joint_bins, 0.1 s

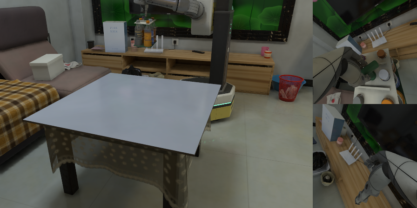R joints 53 111 -26 144 88 -99 104, 434 -441 904, 0 0 -100, 63 -78 0, 99, tips 9 -6 134, 25 109 135, 7 108 135, -11 109 131. L joints 95 41 -70 106 82 -61 35, 624 -78 846, 0 0 -100, -57 82 0, 13, tips 16 -37 134, 26 -66 135, 6 -66 134, -11 -47 60. Torso joints 424. Base. Camera -441 2157 1022, 36 -84 -40, -92 -39 0

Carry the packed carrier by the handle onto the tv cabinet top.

128 127 128 128 128 128 128 244 128 128 128 128 128 128 128 128 128 128 128 128 128 128 128 128 128 128 128 0 128 128 128 128 128 128 128 128 128 128 128 128 128 126 115 114
